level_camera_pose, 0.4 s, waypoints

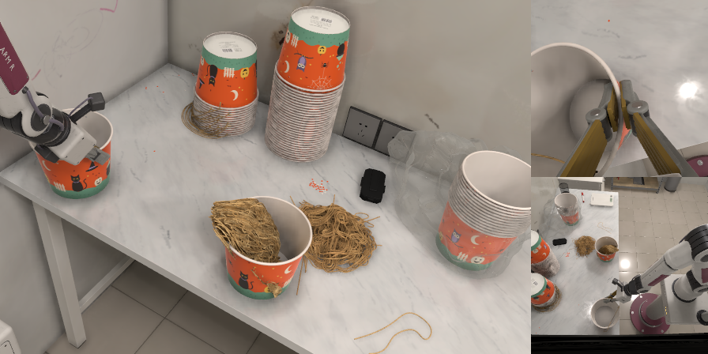R -257 727 819, 22 79 57, 78 21 -59, 4. Camera 842, 8 67 74, 99 -12 0
R436682455522579557578521441004

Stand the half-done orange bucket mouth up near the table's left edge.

R436682455522579557578521441042
